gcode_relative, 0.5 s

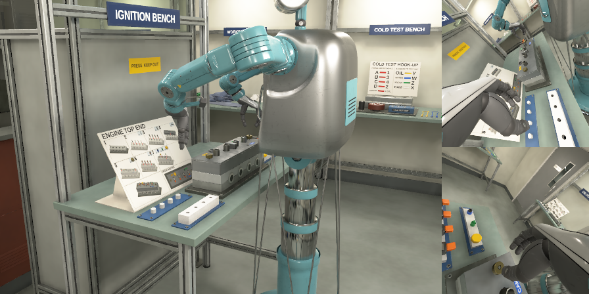R 323 -233 208, 0 0 -100, -85 -53 0, 37, tips 15 21 124, 24 73 125, 6 72 125. L 276 401 261, 0 -1 -100, -50 86 -1, 41, tips 15 -19 125, 24 -75 125, 6 -75 125. Base. Camera -432 1452 572, 46 -85 -25, -88 -48 0

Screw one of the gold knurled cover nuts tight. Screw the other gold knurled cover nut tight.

T1 G91 G1 X0.0 Y0.0 Z0.0 A0.0 B0.0 C0.0 S36.9
T2 G91 G1 X0.0 Y0.0 Z0.0 A0.0 B0.0 C0.0 S41.8
M100 (base) -48.3 -41.4 0.1
